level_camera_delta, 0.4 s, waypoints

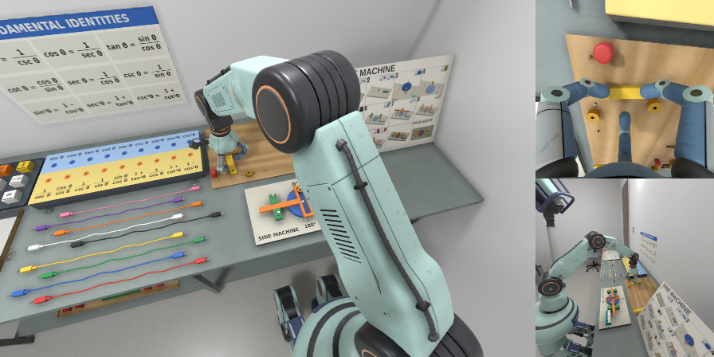R -138 601 465, -1 100 0, 20 0 98, 46, tips 0 -31 133, 27 16 132, -26 16 132. Base. Camera 635, 0 84 55, 100 0 0

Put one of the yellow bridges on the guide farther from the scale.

R500527500500500500500t500500500i500500500m500500500 B500500500
